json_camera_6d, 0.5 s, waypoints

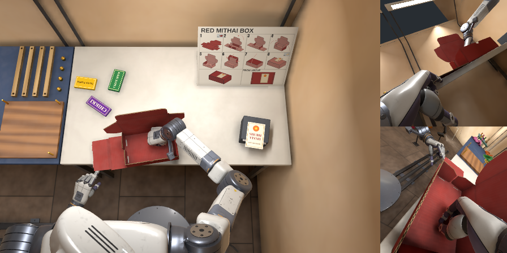R -133 79 1410, 16 26 95, -99 4 15, 0, tips 15 39 123, 18 50 124, 6 43 68, -10 41 61, -21 40 55. L -420 232 1431, 39 -55 74, -17 75 64, 65, tips 15 8 124, 15 -101 125, 7 -44 74, -10 -40 66, -21 -39 60. Base. Camera 2188, 0 -29 -96
{"right": {"position": [-0.133, 0.079, 1.410], "rotation": [-0.003, 0.965, -0.261, -0.987, 0.038, 0.155], "gripper": 0.000, "thumb": [0.015, 0.039, 0.123], "index": [0.018, 0.050, 0.124], "middle": [0.006, 0.043, 0.068], "ring": [-0.010, 0.041, 0.061], "little": [-0.021, 0.040, 0.055]}, "left": {"position": [-0.420, 0.232, 1.431], "rotation": [0.904, 0.379, -0.199, -0.171, 0.746, 0.643], "gripper": 0.065, "thumb": [0.015, 0.008, 0.124], "index": [0.015, -0.101, 0.125], "middle": [0.007, -0.044, 0.074], "ring": [-0.010, -0.040, 0.066], "little": [-0.021, -0.039, 0.060]}, "base": [0.000, 0.000, 0.000]}

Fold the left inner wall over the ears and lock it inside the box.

{"right": {"position": [-0.126, 0.083, 1.419], "rotation": [-0.003, 0.965, -0.264, -0.985, 0.043, 0.167], "gripper": 0.000, "thumb": [0.015, 0.042, 0.122], "index": [0.018, 0.054, 0.125], "middle": [0.006, 0.043, 0.068], "ring": [-0.010, 0.041, 0.060], "little": [-0.021, 0.040, 0.055]}, "left": {"position": [-0.415, 0.200, 1.390], "rotation": [0.870, 0.472, -0.139, -0.216, 0.620, 0.754], "gripper": 0.065, "thumb": [0.015, 0.007, 0.124], "index": [0.015, -0.101, 0.125], "middle": [0.007, -0.044, 0.074], "ring": [-0.010, -0.040, 0.066], "little": [-0.021, -0.039, 0.060]}, "base": [0.000, 0.000, 0.000]}
